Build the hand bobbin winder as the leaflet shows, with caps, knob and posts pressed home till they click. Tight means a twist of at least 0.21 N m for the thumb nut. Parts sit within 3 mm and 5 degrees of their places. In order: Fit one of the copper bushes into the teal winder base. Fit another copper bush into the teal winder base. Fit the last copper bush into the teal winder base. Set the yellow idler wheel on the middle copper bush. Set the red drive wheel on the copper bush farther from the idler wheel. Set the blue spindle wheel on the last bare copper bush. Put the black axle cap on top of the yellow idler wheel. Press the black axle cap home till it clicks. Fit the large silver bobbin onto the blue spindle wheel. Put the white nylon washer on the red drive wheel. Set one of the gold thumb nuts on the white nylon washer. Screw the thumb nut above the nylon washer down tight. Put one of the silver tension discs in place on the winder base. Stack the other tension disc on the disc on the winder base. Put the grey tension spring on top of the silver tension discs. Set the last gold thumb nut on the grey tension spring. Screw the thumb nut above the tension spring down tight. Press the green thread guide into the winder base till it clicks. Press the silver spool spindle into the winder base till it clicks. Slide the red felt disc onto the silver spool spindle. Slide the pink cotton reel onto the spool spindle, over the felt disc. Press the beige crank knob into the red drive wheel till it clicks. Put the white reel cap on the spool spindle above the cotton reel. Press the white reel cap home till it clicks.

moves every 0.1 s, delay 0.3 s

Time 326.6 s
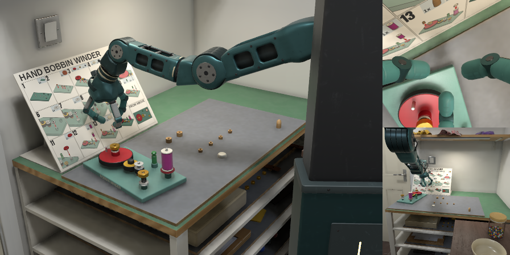C524 R442643584509596526600491500034t500472637i522513637m479512637e514591538

R534497538513479482500t500504498i496498497m505497497
R535497537512478481500t500499499i499499499m501499499
R536497535511475479500t500502499i496498498m503498498
R538497533509473478500t500500501i502501501m498501501
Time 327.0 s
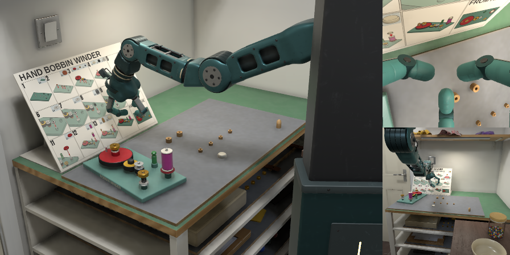C524 R456642602517584551591467524027t500477636i519511636m481511637e518595542

R538498530506472477500
R536500526504471477500
R534501523502470477500
R532503519500469478500i500500501
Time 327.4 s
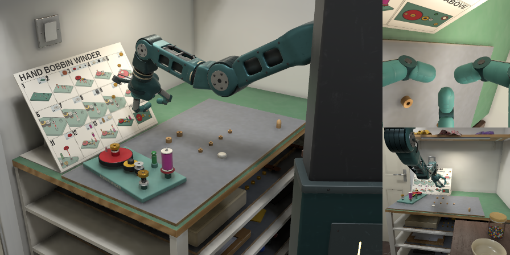C524 R470640616518571568567441544022t500479635i516509635m484509635e523599545

R530505515499468480500
R529507512497468482500
R528507509497467483500
R526507507497466484500
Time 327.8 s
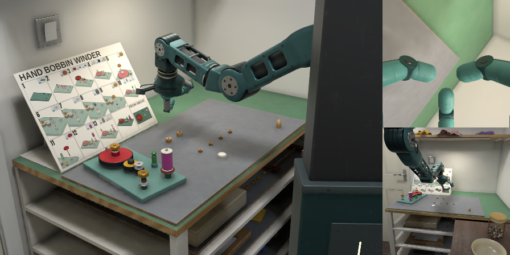C524 R487641627505564577512423563026t500479636i519511636m482510636e533605549

R524508505497465486500
R523506504498465488500
R523505502499465488500
R524505501500465488500
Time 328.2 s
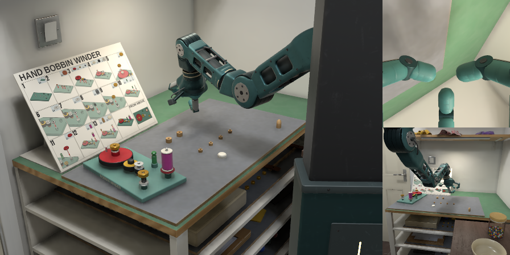C524 R498644631484568571462429559026t500479636i518511637m482510636e542611551

R526504500502464487500
R529504499503464487500
R532504497503466485500
R536504496503467483500
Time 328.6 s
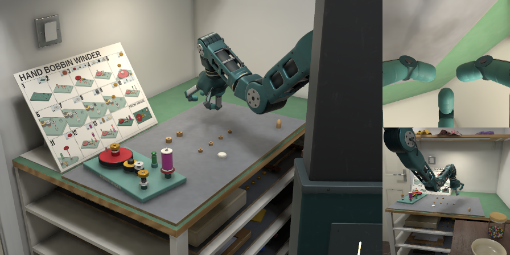C524 R508647632462574556426439530026t500479636i518511637m482510636e551615551

R541505494502468481500
R545506492501469480500
R547506490499471479500
R548506487497475479500
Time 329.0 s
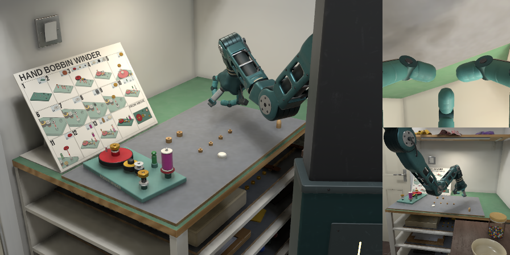C524 R520648630455580540411456490026t500479636i518511637m482510636e557619550

R548505485496478480500
R547504483494480480500
R547504481492482481500
R544504480491484483500
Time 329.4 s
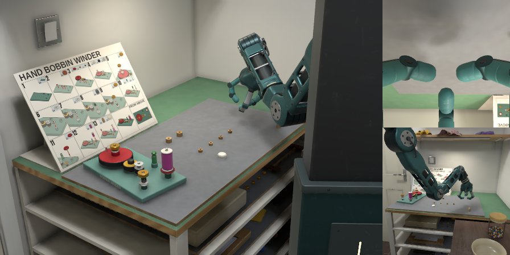C524 R544651625471593520416485449026t500479636i518511637m482510636e566624547

R535509483492488486500
R524513487494492490500
R512510493496496495500
hold
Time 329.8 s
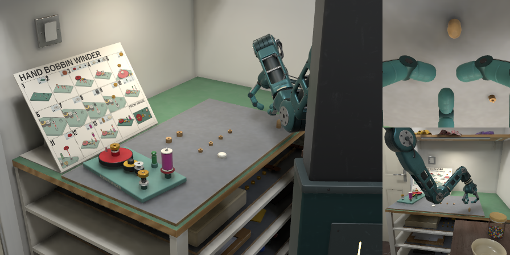C524 R562653617491599506428498431026t500479636i518511637m482510636e569626545

hold
hold
hold
R500506499
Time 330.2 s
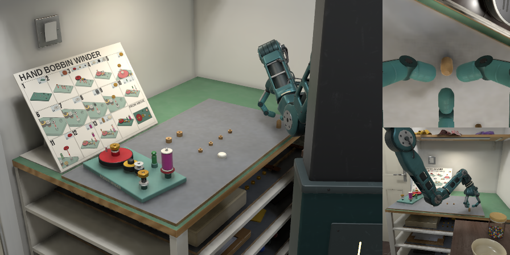C524 R569657614500600500433500426026t500479636i518511637m482510636e571627543

R500512499
R500515499
R500515500
R500511500
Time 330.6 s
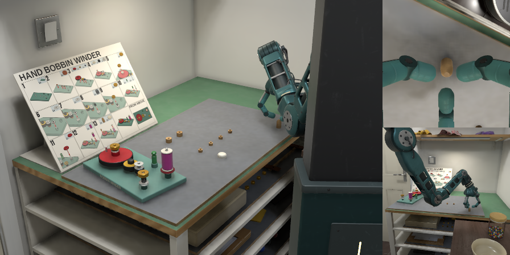C524 R569659614500600500433500426026t500479636i518511637m482510636e571628542

R500507500
hold
R500501500
hold
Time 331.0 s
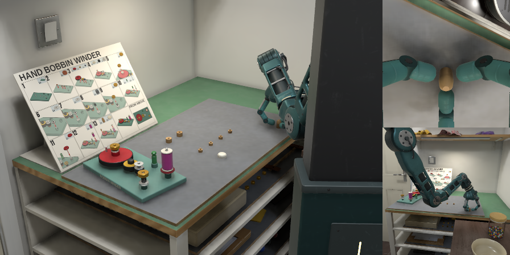C524 R569664614500600500433500426026t500479636i518511637m482510636e572629540

hold
Rt500505500i496497500m504498500
hold
Rt500505500i495497500
Rt500504500i495497500m504498500
Rt500504500m504498500
